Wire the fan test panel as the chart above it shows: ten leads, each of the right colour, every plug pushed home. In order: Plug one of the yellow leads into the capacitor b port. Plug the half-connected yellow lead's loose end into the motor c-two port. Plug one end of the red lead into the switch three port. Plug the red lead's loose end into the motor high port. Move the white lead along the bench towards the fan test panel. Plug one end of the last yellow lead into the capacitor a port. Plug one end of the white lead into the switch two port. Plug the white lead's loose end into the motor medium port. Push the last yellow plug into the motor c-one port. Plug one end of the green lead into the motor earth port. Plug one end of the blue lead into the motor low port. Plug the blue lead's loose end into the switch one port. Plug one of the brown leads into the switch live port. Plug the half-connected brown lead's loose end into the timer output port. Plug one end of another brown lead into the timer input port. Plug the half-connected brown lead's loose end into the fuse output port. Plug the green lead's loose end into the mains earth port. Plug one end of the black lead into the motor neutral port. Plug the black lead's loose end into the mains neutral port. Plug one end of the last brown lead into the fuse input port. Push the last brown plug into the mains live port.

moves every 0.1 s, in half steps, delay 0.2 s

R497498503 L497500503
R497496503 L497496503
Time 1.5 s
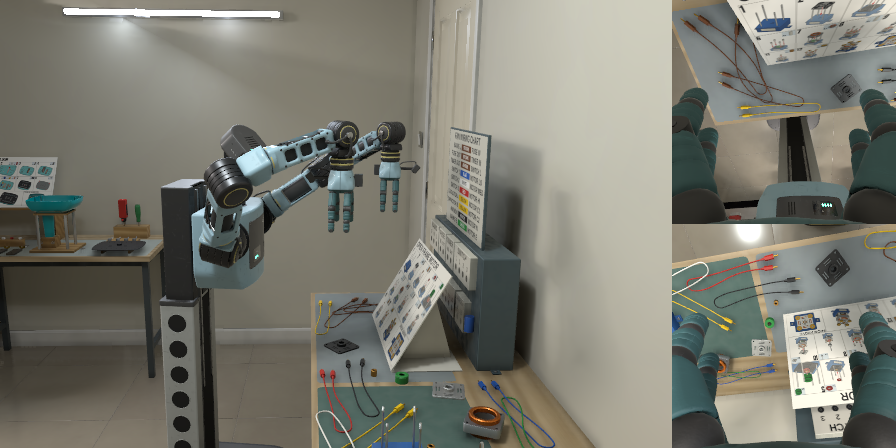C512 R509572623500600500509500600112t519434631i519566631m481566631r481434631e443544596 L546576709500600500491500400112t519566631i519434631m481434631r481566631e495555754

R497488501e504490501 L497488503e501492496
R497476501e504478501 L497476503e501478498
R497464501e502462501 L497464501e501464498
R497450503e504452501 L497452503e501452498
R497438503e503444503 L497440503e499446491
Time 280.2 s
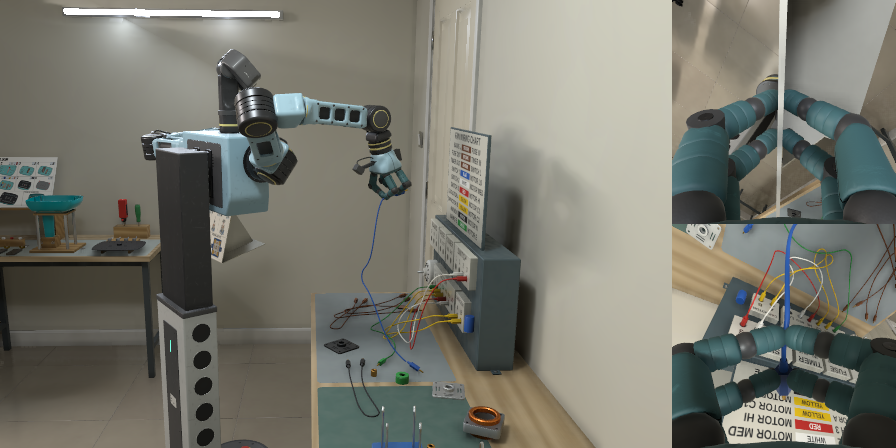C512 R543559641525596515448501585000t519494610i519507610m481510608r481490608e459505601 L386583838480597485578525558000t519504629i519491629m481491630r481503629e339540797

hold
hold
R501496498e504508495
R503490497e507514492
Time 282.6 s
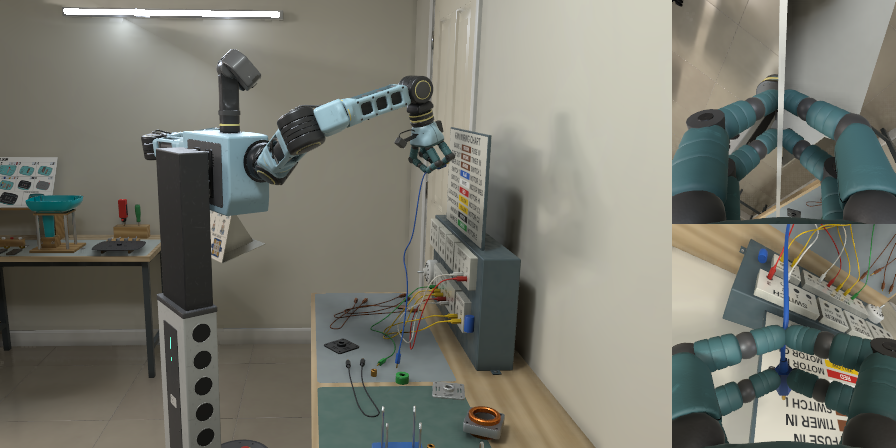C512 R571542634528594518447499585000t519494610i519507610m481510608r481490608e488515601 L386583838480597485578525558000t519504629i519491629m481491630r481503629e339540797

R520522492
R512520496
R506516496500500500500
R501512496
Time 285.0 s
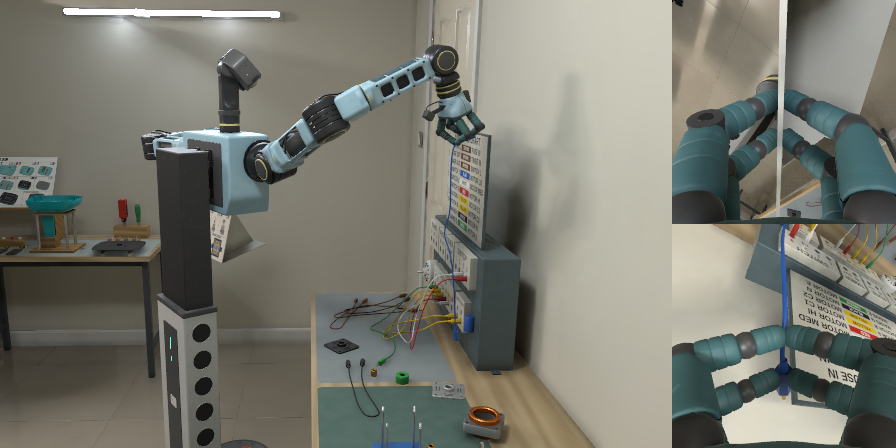C512 R588523627533592521448499585000t519494610i519507610m481510608r481490608e502507613 L386583838480597485578525558000t519504629i519491629m481491630r481503629e339540797

R511568487497500503500
R496570494496500505500
R480570501496500505500
R469566508496500505500
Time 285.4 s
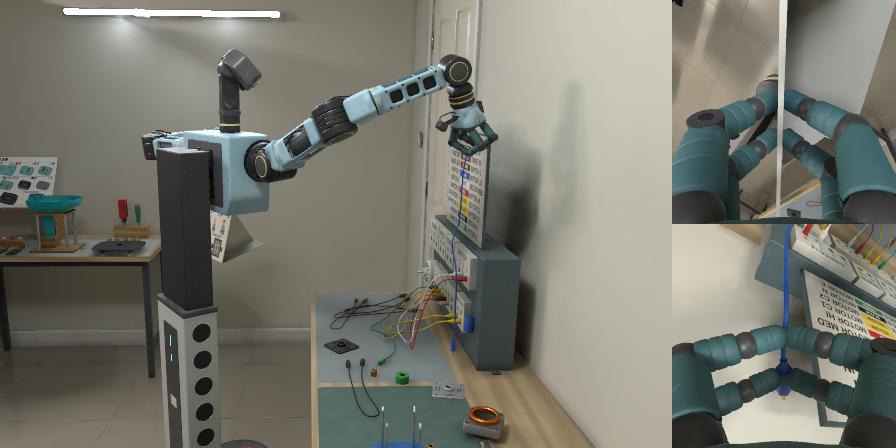C512 R593532624532592520448500585000t519494610i519507610m481510608r481490608e504511612 L386583838480597485578525558000t519504629i519491629m481491630r481503629e339540797

R461562513495500507500 Lt500482490i500533475r500466472
R455558517495500509500
R453554519495500509500
R453548517495500507500e469514475
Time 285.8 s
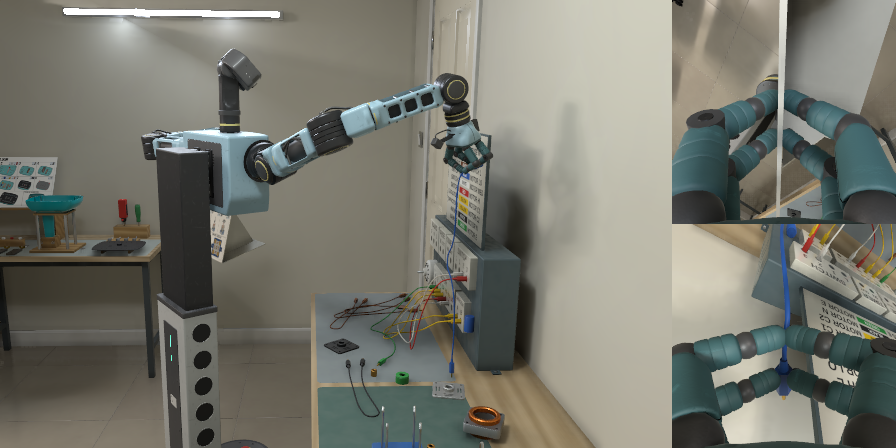C512 R588543625530594518448501585000t519494610i519507610m481510608r481490608e500517606 L386583838480597485578525558000t519504629i519491629m481491630r481503629e339540797

R459538513498500506500e473506481
R467528507498500506500
R480518503
hold
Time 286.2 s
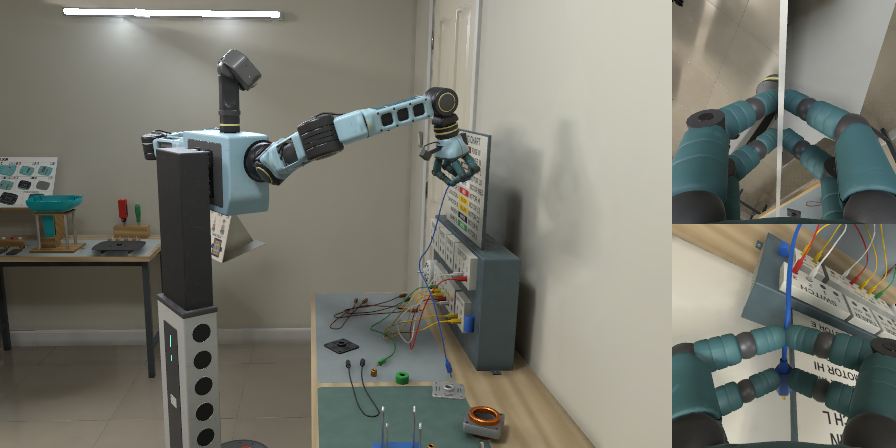C512 R582550628527595515448501585000t519494610i519507610m481510608r481490608e495519603 L386583838480597485578525558000t519504629i519491629m481491630r481503629e339540797

hold
hold
hold
hold
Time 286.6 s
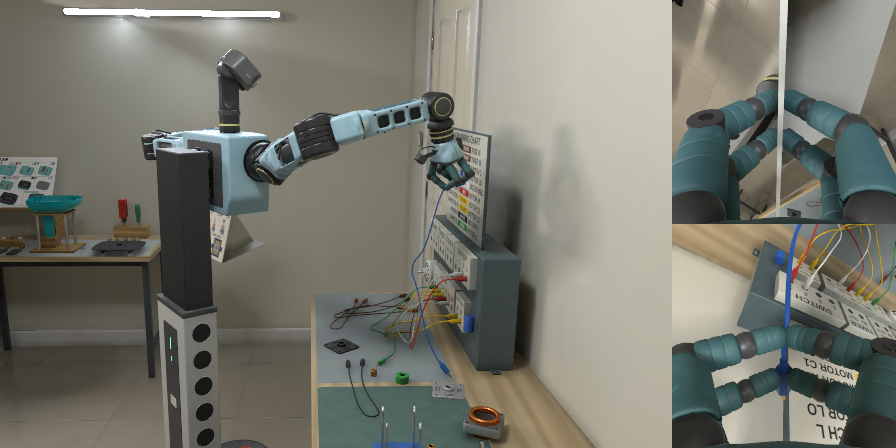C512 R580552628526596515448501585000t519494610i519507610m481510608r481490608e494518602 L386583838480597485578525558000t519504629i519491629m481491630r481503629e339540797

hold
R498498499
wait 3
R486506503502500501500
R472512511501502503500
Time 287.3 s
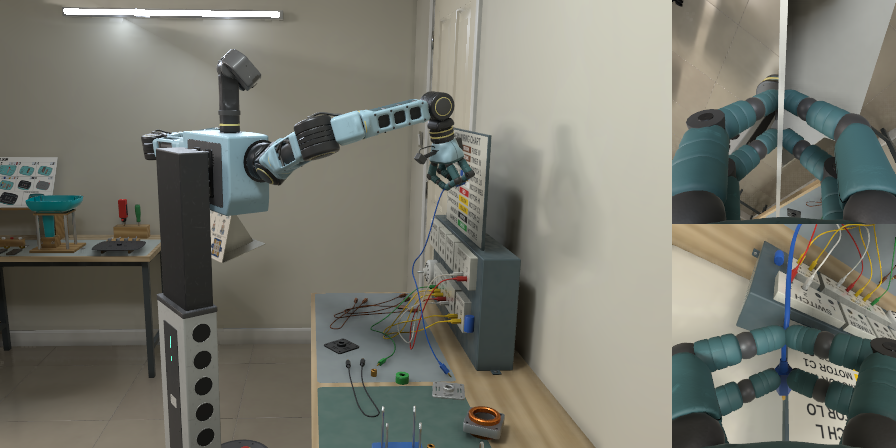C512 R580552629525596515448501585000t519494610i519507610m481510608r481490608e494518602 L386583838480597485578525558000t519504629i519491629m481491630r481503629e339540797

R446526525500508504500
R420540536498512506500
R396560551497518509500
R381578562496520511500
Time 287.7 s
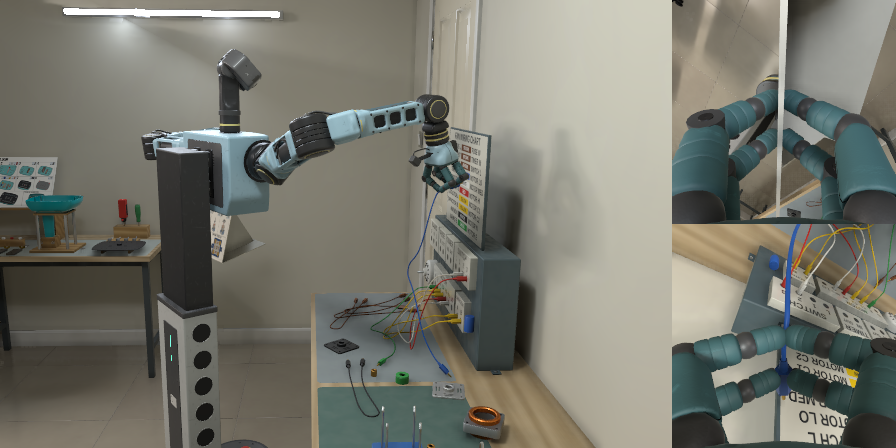C512 R574555632525596514451500587000t519495610i519507610m481510608r481490608e489516601 L386583838480597485578525558000t519504629i519491629m481491630r481503629e339540797

R383598574496522511500
R392614577498524512500
R408628581497524514500
R422636582499524515500e533502508
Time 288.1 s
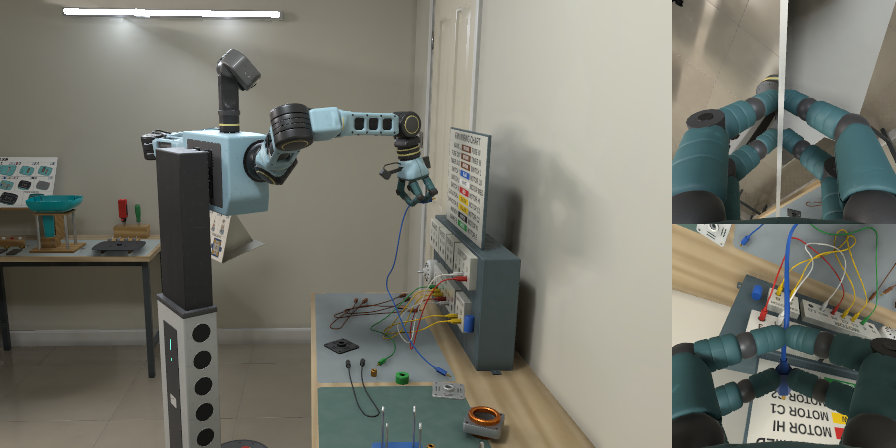C512 R556569643521597508461501592000t519495610i519508610m481510608r481490608e479511600 L386583838480597485578525558000t519504629i519491629m481491630r481503629e339540797

R440644582500522513500
R453648581500522513500m500496498r500504498
R465654577498522512500t500504497i500493495m500495497r500505497
R478656575498522512500i500492495
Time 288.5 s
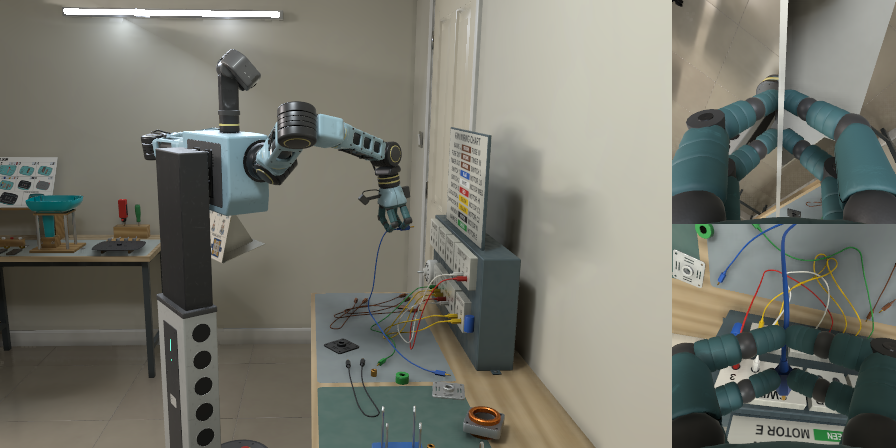C512 R546592656515599504474500596000t519495610i519508610m481510608r481490608e487513602 L386583838480597485578525558000t519504629i519491629m481491630r481503629e339540797

R492658572500522511500t500505496i500492494m500494496r500506496
R505660566501522509500i500491494r500507496
R521662557502520507500i500491493m500493495r500507495
R541662545500518506500t500506496i500490493r500508495
